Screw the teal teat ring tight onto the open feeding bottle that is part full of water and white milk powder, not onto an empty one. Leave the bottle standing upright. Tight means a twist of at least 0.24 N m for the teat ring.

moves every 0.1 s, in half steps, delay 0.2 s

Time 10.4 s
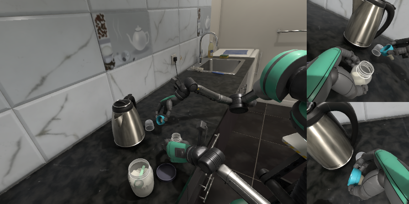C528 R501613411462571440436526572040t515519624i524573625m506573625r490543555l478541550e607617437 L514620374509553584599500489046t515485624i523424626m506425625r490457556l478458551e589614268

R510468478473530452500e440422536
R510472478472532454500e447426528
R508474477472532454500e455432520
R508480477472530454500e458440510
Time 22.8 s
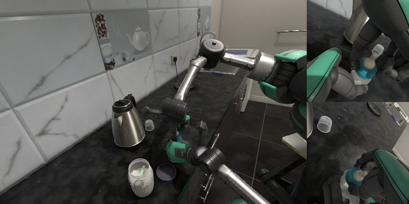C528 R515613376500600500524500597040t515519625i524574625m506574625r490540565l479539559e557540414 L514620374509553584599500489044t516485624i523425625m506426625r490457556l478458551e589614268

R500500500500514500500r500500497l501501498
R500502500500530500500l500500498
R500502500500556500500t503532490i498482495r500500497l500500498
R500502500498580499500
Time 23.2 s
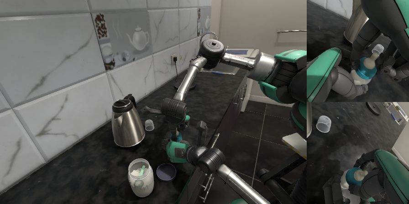C528 R515613376500600500528500596038t515520624i524573626m506573625r490540561l479539556e557540414 L514620374509553584599500489044t515485624i523425625m506426625r490457556l478458551e589614268

R500502500498596499500t505532490r500501497l500501498
R500502500498602499500e494520500
R500502500498604499500
R500502500498604499500t506532490m499483494r499501499l500501499
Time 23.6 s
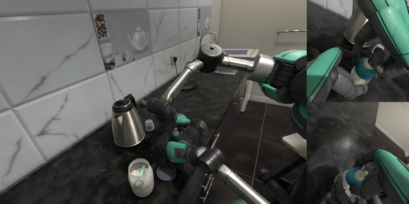C528 R514613376500600500572500569038t513520624i525572625m507574625r491540559l479540553e555544412 L514620374509553584599500489044t514485624i523425625m506426625r490457556l478458551e589614268

R500500500498604499500
R500502500498604499500
R499502502498604499500t506532490r500501499l500501499e529500561
R499500502498602499500
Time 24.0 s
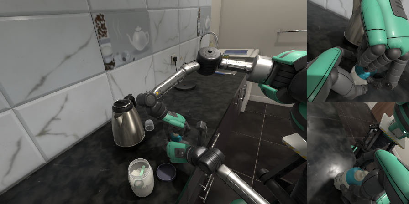C528 R515613376500600500600500501038t514520624i525572625m506573625r490542557l478541552e556548417 L513620374509553584599500489044t514484624i523425625m506426625r490457556l478458551e589614268

R499500502498602499500
R500500500498604499500
R499500502498604499500
R501500503497602501500
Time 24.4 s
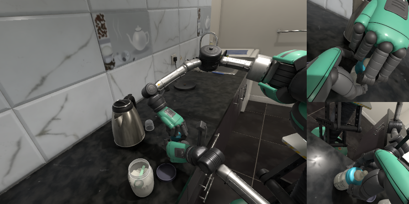C528 R515613376500600501574500433038t516520624i525573625m506573625r490542556l478542551e563548430 L513620374509553584599500489044t515484624i523425625m506426625r490457556l478458551e589614268

R502500501499596502500
R500500500499588502500e559518555
R500500500498574499500
R500500500498558499500
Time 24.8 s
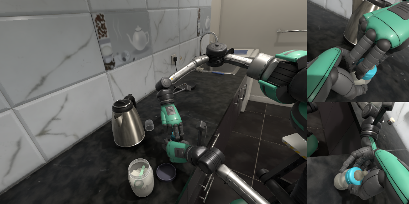C528 R515614376500600501510501401038t516520624i525573625m506573625r490542556l478542551e576548445 L514620374509553584599500489044t514484624i523425625m506426625r490457556l478458551e589614268

R500500500498538499500
R500500500499524502500e515510512
R500500500499512502500
Rt502532489r500501500 Lt504466491i499518496m499518494
